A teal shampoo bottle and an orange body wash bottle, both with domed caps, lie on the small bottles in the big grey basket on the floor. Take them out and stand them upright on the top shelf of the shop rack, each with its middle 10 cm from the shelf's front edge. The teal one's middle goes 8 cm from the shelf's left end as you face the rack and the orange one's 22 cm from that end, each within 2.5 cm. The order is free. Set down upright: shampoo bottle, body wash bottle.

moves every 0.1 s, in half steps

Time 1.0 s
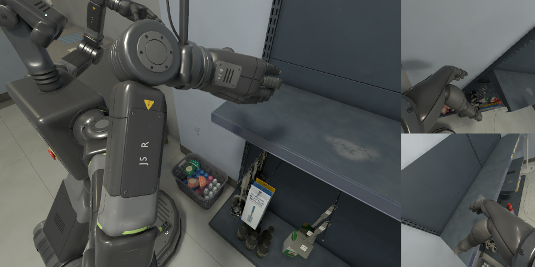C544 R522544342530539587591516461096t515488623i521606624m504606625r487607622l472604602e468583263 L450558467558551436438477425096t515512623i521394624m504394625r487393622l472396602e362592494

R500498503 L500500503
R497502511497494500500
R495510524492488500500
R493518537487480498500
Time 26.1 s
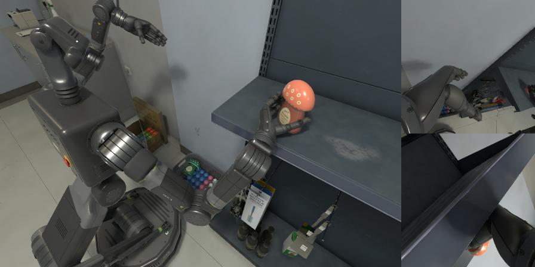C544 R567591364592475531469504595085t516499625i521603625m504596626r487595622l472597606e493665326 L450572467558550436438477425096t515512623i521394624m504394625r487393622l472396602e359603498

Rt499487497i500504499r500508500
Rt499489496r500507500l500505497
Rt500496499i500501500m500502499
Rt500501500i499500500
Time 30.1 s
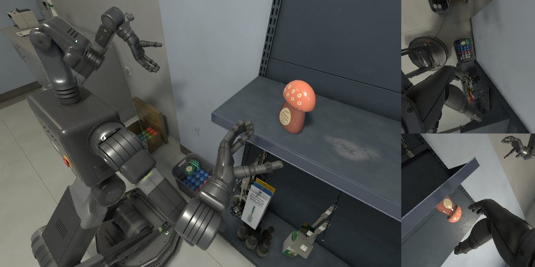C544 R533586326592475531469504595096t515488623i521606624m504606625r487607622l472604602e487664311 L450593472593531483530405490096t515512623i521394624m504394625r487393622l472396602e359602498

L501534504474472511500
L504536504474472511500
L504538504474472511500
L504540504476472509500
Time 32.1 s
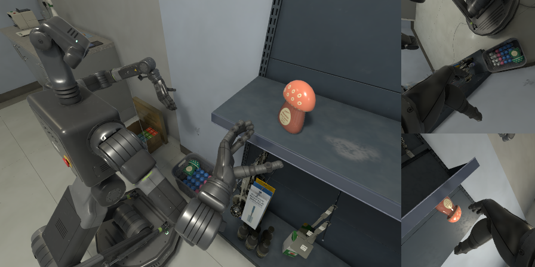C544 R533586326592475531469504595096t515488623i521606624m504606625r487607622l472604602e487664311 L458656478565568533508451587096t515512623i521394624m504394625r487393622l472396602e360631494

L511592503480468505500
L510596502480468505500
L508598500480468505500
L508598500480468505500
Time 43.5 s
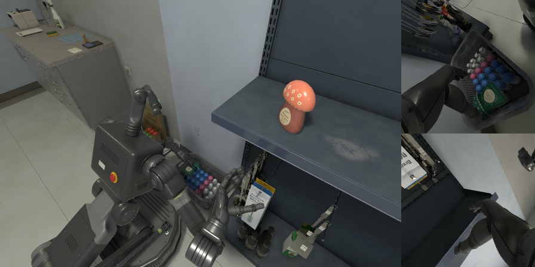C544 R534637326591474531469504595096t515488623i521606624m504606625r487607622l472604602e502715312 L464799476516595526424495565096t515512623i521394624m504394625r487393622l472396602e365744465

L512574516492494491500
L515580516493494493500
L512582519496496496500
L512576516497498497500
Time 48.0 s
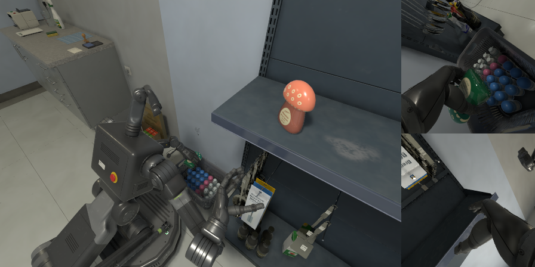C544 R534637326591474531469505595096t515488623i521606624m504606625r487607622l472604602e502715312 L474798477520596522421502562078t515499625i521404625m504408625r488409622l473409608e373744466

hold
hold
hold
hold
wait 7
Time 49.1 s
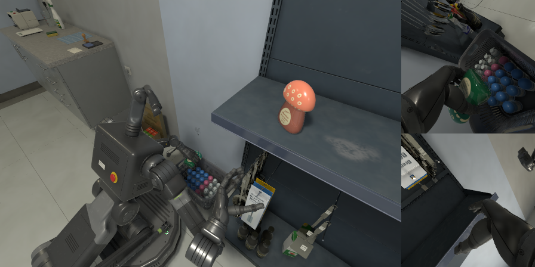C544 R534637326591474531469505595096t515488623i521606624m504606625r487607622l472604602e502715312 L475795477520596522421502562078t515499625i521404625m504408625r488409622l473408608e373744466

R496492498 L500490500
R495480494501500499500e503484503 L503474503501500499500e503482492
R493464493e501468507 L503456506503500497500e508460482
R492450494501500499500e498454510 L503440506e511440476
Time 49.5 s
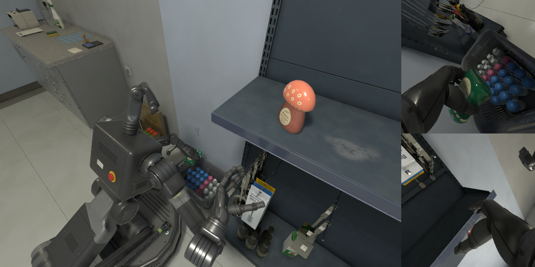C544 R533631325591473531469504595096t515488623i521606624m504606625r487607622l472604602e503711312 L476789478521595523421502562078t515499625i521404625m504408625r488409622l473408608e374741465

R493444496e497448506 L499440501e509436478
R496442498500500500500e497448503 L500440500e508436482
R497448500e493454504 L499448499500500500500e506438486
R499456501e489460505 L499454499e505438487
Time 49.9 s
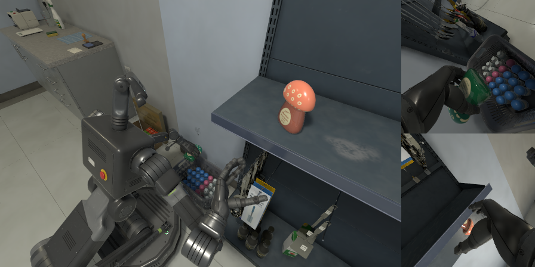C544 R533621325591473531469504595096t515488623i521606624m504606625r487607622l472604602e502700312 L476778478521595523421502562078t515499625i521404625m504408625r488409622l473408608e375727461

R499458501e487460507 L499458499e505438487
R497456500e487458507 L499456499t502464497i500527500m500508500e506436489
R497456500e486458505 L497456500e506436489
R499456501e484458504 L497454500e506436489
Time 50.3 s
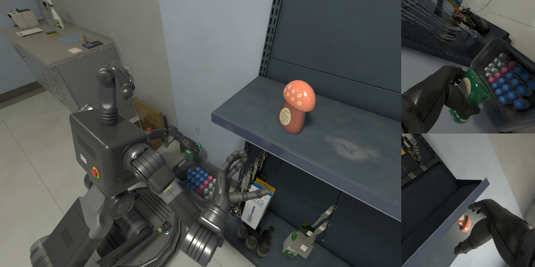C544 R533612325591473531469504595096t515488623i521606624m504606625r487607622l472604602e499691313 L476769478521595523421502562078t515499625i521404625m504408625r488409622l473408608e377714459

R499456501e486458502 L497456497e507436490
R499456501e486458502 L497458497e506436492
R498458504499500501500e484460501 L496462496499500501500e507438493
R500462506e483464502 L496466498e510438493
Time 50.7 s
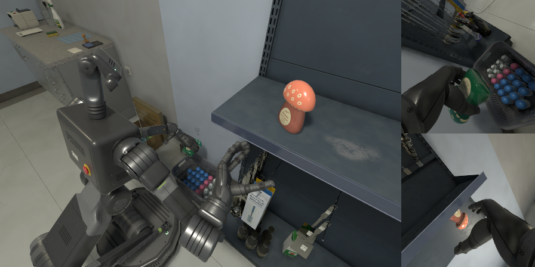C544 R533603325591474531469504595096t515488623i521606624m504606625r487607622l472604602e496682314 L475762477520595523421502562078t515499625i521405625m504408625r488409622l473408608e378701457

R501474504e479472506 L494478497499500501500e512442492
R500488503499500501500e483488505 Le507466496
R500498503e492498500 L497498497
hold
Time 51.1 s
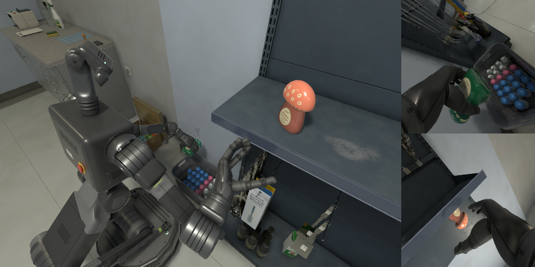C544 R534602326592475531469504595096t515488623i521606624m504606625r487607622l472604602e493679315 L475761476520596522421502562078t515499625i521405625m504408625r488409622l473408608e380693456

hold
hold
Lt503464498
hold
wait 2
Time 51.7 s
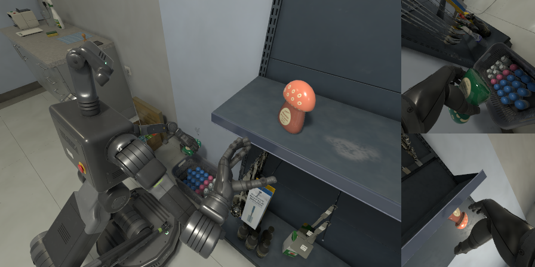C544 R534602326592475531469504595096t515488623i521606624m504606625r487607622l472604602e493679314 L475761477520595522421502562078t515499625i521405625m504408625r488409622l473408608e379694456

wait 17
Lt502465498i499528500
hold
hold
L509468492503498492500
L520440481506494480500e468510498
R496496498 L529416473511492471500e459510497
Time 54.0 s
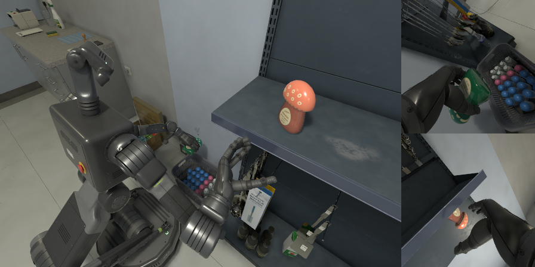C544 R534602326592475531469504595096t515488623i521606624m504606625r487607622l472604602e493679314 L477755475525594525420505560078t515499625i521405625m504408625r488409622l473408608e376695455

L532408467512492466500e461512490
L535398467512492464500e468508492
L534398466512492464500e476510487
L534396466511492462500e485514473
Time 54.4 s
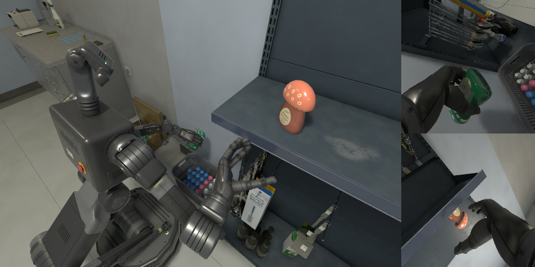C544 R534602326592475531469504595096t515488623i521606624m504606625r487607622l472604602e493679314 L485735469545582535420520557078t516499625i521405625m504408625r488409622l473408608e369697454

L535400464511494462500e497518459
L535398467512494461500e504516455
L533396468514494462500e510514455
L531396468512496464500e516512452
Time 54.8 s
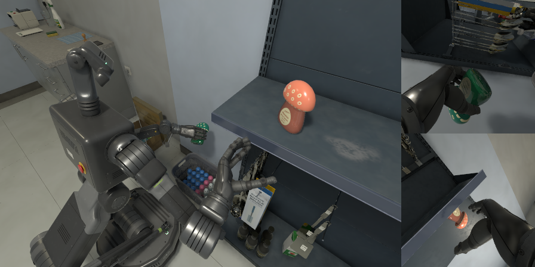C544 R534602326592475531469504595096t515488623i521606624m504606625r487607622l472604602e493679314 L492717463561567542424534555078t516499625i521405625m504409625r488409622l473408608e369700445

L531396468511498462500
L531396471512498461500
L528398471512498461500
L528398471511502462500
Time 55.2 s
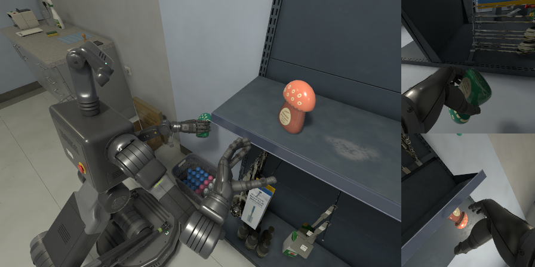C544 R534602326592475531469504595096t515488623i521606624m504606625r487607622l472604602e493679314 L500692456577542549436550558078t516500625i521405625m504409625r488409622l473408608e373701437

L526396470511504462500
L525394474514506462500
L522394474514508462500
L519394477514510462500
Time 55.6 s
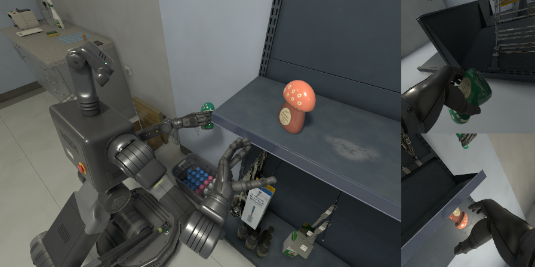C544 R534602326592475531469504595096t515488623i521606624m504606625r487607622l472604602e493679314 L506670450586515548453560565078t516500625i521405625m504409625r488409622l473408608e379699441

L518394478514512465500
L515392481515514466500
L515390481517516468500
L513392482516518471500
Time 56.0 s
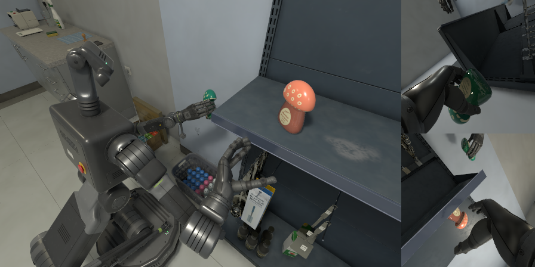C544 R534602326592475531469504595096t515488623i521606624m504606625r487607622l472604602e493679314 L510648446591489540474561575078t516500625i521405625m504409625r488409622l473408608e386691457

L513390482519520474500
L510390482521520475500t500465498m500507500
L510388482522522479500
L508386479523522484500
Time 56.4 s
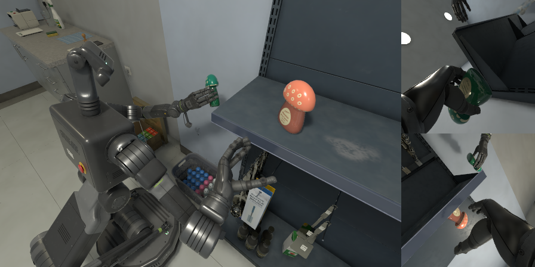C544 R534602326592475531469504595096t515488623i521606624m504606625r487607622l472604602e493679314 L513625441592469524496553585078t516500625i521405625m504409625r488409622l473408608e396672476

L509386478526520487500e542374562
L509388469527520491500e541372546
L511388465530518494500e539362535
L513392455530514499500e538358522
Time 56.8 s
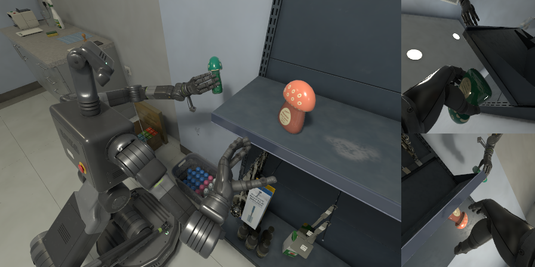C544 R534602326592475531469504595096t515488623i521606624m504606625r487607622l472604602e493679314 L515603435591459504512536593078t515500625i521405625m504409626r488409622l473408608e404645487

L516396447530510502500
L520406434528506506500
L525414427527502508500
L531422416527496508500
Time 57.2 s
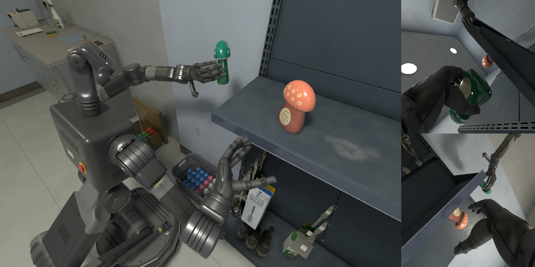C544 R534602326592475531469504595096t515488623i521606624m504606625r487607622l472604602e493679314 L519586423592462492516519597078t515499625i522405625m504409626r488409622l473408608e411617486

L534434410524492508500
L537446408520490509500
L538460409520488509500
L538478418515486508500
